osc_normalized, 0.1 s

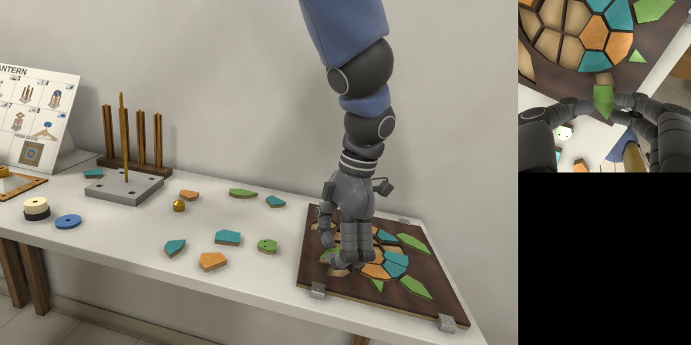R 357 -939 54, 0 0 -100, -99 -13 0, 26, tips 0 -27 159, 15 22 161, -15 21 160. Base. Camera -91 -711 409, 91 -13 -39, -9 -99 11

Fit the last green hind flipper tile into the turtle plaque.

[0.000, -0.019, -0.040, 0.000, -0.009, 0.056, 0.86, 0.000, 0.000, 0.000, 0.000, 0.000, 0.000, 0.000, 0.000, 0.000, 0.000, 0.000, 0.000]
